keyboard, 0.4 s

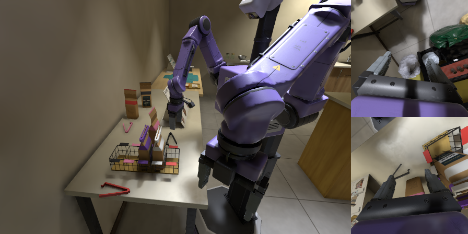R 9 443 759, 0 100 0, -40 0 -92, 78. L 109 303 225, 0 100 0, 74 0 -67, 94. Base. Camera 1440, 1 47 88, 100 -2 0

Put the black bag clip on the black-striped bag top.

R> a15 f64 w34 e42
